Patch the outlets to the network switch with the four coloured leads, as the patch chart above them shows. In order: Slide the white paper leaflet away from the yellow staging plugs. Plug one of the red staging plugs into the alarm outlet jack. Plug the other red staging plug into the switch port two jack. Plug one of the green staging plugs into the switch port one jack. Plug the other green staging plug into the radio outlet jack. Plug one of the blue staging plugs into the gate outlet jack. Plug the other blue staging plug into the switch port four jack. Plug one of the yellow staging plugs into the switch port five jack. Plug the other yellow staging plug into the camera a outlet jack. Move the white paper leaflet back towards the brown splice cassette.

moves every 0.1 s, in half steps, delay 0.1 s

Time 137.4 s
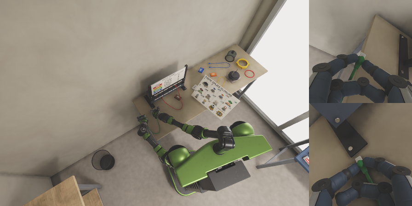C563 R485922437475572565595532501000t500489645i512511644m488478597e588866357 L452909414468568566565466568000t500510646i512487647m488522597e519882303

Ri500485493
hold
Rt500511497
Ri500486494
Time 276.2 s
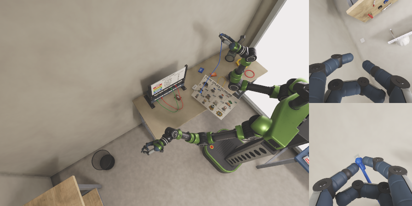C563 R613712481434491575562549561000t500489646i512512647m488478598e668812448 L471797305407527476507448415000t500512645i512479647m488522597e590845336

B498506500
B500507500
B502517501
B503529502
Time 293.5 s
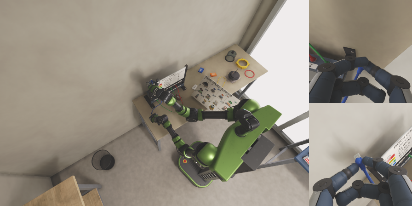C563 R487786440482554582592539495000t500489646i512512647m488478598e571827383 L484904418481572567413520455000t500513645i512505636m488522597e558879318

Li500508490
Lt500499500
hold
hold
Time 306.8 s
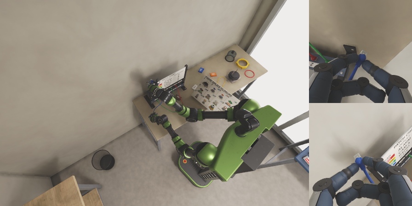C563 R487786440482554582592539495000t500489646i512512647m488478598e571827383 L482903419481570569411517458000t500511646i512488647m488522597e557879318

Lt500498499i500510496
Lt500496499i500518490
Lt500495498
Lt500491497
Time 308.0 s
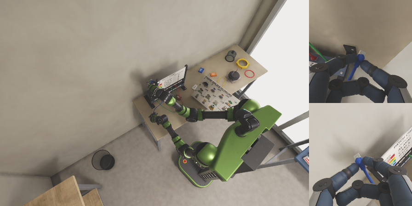C563 R487786440482554582592539495000t500489646i512512647m488478598e571827383 L482903419481570569411517458000t500508645i512486645m488522597e557879318

Lt500493496
Lt500489494
Lt500483491
Lt500481491
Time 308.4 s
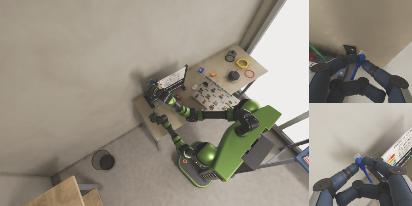C563 R487786440482554582592539495000t500489646i512512647m488478598e571827383 L482903419481570569411517458000t500510645i512488645m488522597e557879318

hold
hold
hold
hold
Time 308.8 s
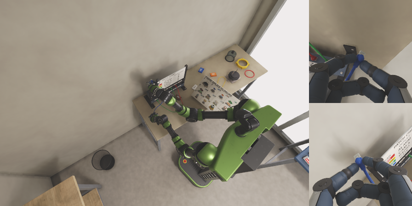C563 R487786440482554582592539495000t500489646i512512647m488478598e571827383 L482903419481570569411517458000t500507644i512485646m488522597e557879318

R506500501 L503496499501502503500
R511500501499498502500 L503494499501504507500
R519504502500498504500 L503492499501506516500
R527506504501496507500 L503488499502510523500
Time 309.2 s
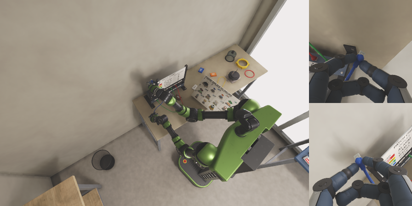C563 R487786440481554582592539495000t500489646i512512647m488478598e571827383 L482903419481570569410516459000t500507644i512484646m488522597e558879318

R535510506502496510500 L503486499500514531500
R541516507504494511500 L503482499500518536500
R543524507504494511500 L504482500501520540500
R542530509503492508500 L502482501501520540500
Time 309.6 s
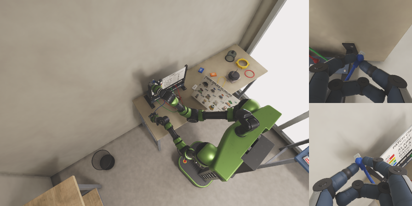C563 R491787441477552582590543498000t500489646i512512647m488478598e574834384 L482901419476566571407504465000t500507644i512484646m488522597e560880315

R539536508502492505500 L503482499498520541500
R535544506503492504500 L500482500498520541500
R529550505502492501500 L501482498496520540500
R522552504501490498500 L501482498497522539500
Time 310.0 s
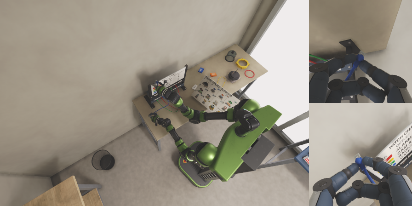C563 R498794442470549582588548503000t500489646i512512647m488478598e581844385 L482898419468559574405477478000t500507644i512484646m488522597e564882310

R514554502500490496500 L501480498495522538500
R511556501500490496500 L501482498494522539500
R509556500500490496500 L500480500494520539500
R508556502498490495500 L501482498492520539500
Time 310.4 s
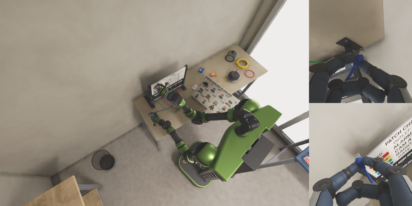C563 R501804443466549580588546509000t500489646i512512647m488478598e588852386 L481894419465554577412454492000t500506644i512484646m488522597e565883307

R508556502498490495500 L501480498492522539500
R506556501498490495500 L501480498492522539500
R507556499498490495500 L500480500491522538500
R506556501499490493500 L500480500490522539500
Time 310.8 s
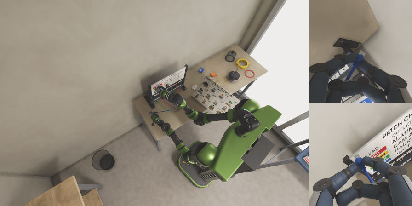C563 R502815443463551577589543514000t500489646i512512647m488478598e594858386 L481891419463549579425434505000t500506644i512484646m488522597e566883304

R506556501498490495500 L499480497488522539500
R506556501496490494500 L499480497489522537500
R507556499496490494500 L499480497489522537500
R506556501496490494500 L498480499487522536500
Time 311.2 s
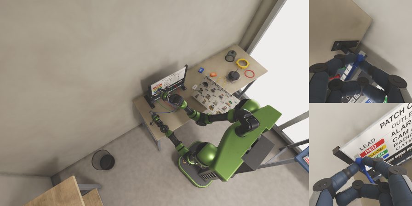C563 R502825443460553574590540519000t500489646i512512647m488478598e599863386 L481888419462546581444419520000t500506644i512484646m488522597e566883304

R506556501496492494500 L496480498486522538500
R504556500495492496500 L494480499484522537500
R504556500495492496500 L492480498485522535500
R504556500495492496500 L489482499485520535500
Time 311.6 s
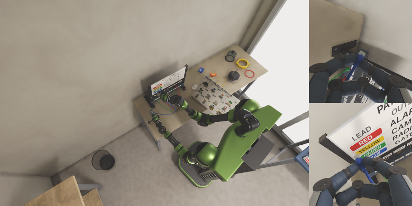C563 R503834443458556571590537523000t500489646i512512647m488478598e604866386 L480886419463544582464412531000t500506644i512484646m488522597e565883304

R506554501494492495500 L489486499483520534500
R506556501494492495500 L487488498481522535500
R506556501494492495500 L486490498479522534500
R507556499494492495500 L486492498480522532500
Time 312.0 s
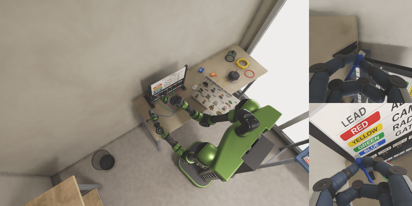C563 R503846443457560567590535527000t500489646i512512647m488478598e609869386 L477883419464545582492411545000t500506644i512484646m488522597e561882306

R506554501494492495500 L485494499478522532500
R506556501494494495500 L485494499476524531500
R505556503493494497500 L483496498474524530500
R503556504493494497500 L483496498475524528500
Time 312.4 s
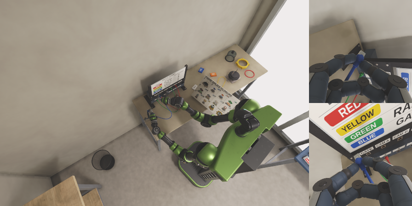C563 R504856444456564562590533530000t500489646i512512647m488478598e613872386 L474882419466549580516419556000t500506644i512484646m488522597e556881309

R501556507491494496500 L483498498475524528500
R500554509491494496500 L483498498474524527500
R499554511491496496500 L485496499474524527500
R497552512491496496500 L483496498472524526500
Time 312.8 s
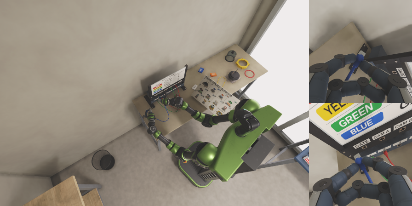C563 R504867445455569557589532531000t500489646i512512647m488478598e615873386 L471882419468555577538433564000t500506644i512484646m488522597e550879312

R496552513491496496500 L485496499473524525500
R494550517491496496500 L483494498472524522500
R491544522491498496500 L487496500473522518500
R488538525493498497500 L489496499477520516500
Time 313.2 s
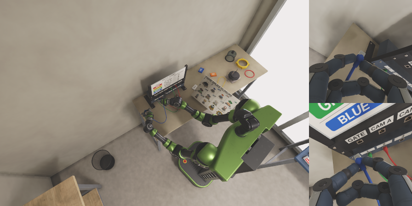C563 R503876447456573552590531532000t500489646i512512647m488478598e616873388 L468882418470563572557452566000t500506644i512484646m488522597e542875317

R488526525495498497500 L494498499483514512500
R489518523496500498500 L496496500488510507500
R490506520
R493502514
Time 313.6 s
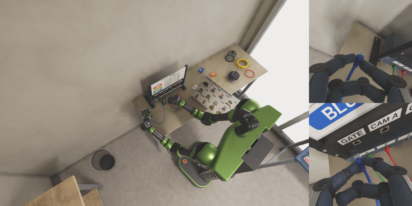C563 R500882451457576549590531531000t500489646i512512647m488478598e613871391 L466882418472569567566464565000t500506644i512484646m488522597e538872320

hold
hold
hold
hold
hold
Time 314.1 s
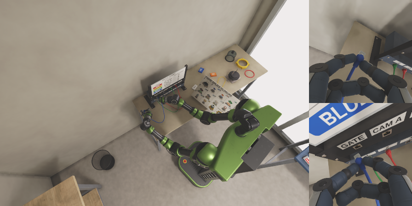C563 R499883453457576549590531531000t500489646i512512647m488478598e612870392 L466882418472570566568465565000t500506644i512484646m488522597e537872321

R501498498
hold
hold
R501498498
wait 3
R502500510502498501500
R501500521504496502500
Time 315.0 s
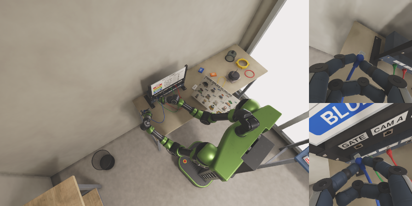C563 R498883453457576549590531531000t500489646i512512647m488478598e612869392 L466882418472570566568465565000t500506644i512484646m488522597e537872321

R499500524
R498500517
R497498510501500503500
hold
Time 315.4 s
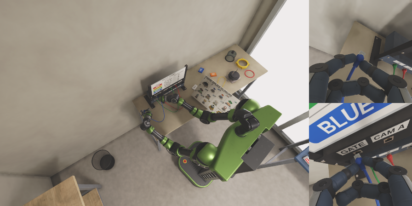C563 R498883457456575549589531533000t500489646i512512647m488478598e611869393 L466882418472570566568465565000t500506644i512484646m488522597e537872321

hold
R502498501
R503500504
hold
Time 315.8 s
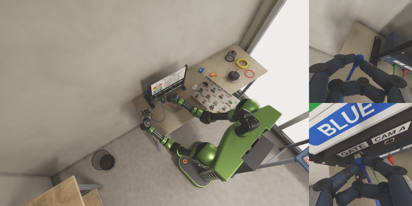C563 R497883457455574550589532533000t500489646i512512647m488478598e611869393 L466882418472570566568465565000t500506644i512484646m488522597e537872321

R505498504
R505498504500502500500
R501498503500512500500
R496500500501522498500
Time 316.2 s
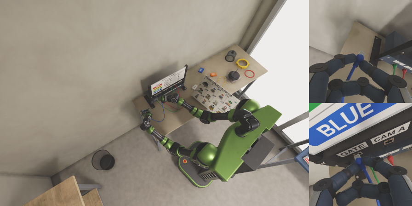C563 R498883457455575550589532532000t500489646i512512647m488478598e611869394 L466882418472570566568465565000t500506644i512484646m488522597e537872321

R491498496500530500500
R488498497500532500500
R489498499502522501500
R494498504502512501500
